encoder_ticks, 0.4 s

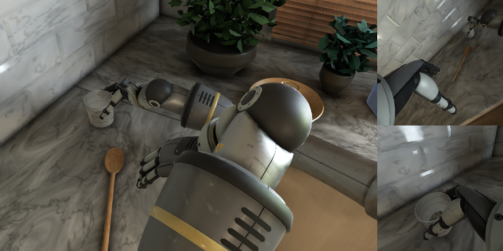R joints 99 33 -47 52 36 -42 88, 961 -333 58, 65 47 -60, 59 -81 0, 81, tips 13 -10 103, 18 89 104, 3 90 105, -11 90 102, -24 88 86. L joints 137 16 -62 107 75 -116 83, 586 -27 267, 0 0 -100, -100 0 0, 81, tips 13 10 103, 18 -89 104, 3 -89 105, -11 -90 102, -24 -88 86. Torso joints 133. Camera 478 251 657, 26 -69 -67, -92 -40 5
3175,2426,1518,2635,2458,1568,3051,81,13,-10,103,18,89,104,3,90,105,-11,90,102,-24,88,86,3603,2227,1340,3267,2900,732,2990,81,13,10,103,18,-89,104,3,-89,105,-11,-90,102,-24,-88,86,133

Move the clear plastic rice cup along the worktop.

3177,2421,1517,2627,2456,1571,3051,81,13,-10,103,18,89,104,3,90,105,-11,90,102,-24,88,86,3602,2227,1340,3267,2900,732,2990,81,13,10,103,18,-89,104,3,-89,105,-11,-90,102,-24,-88,86,133
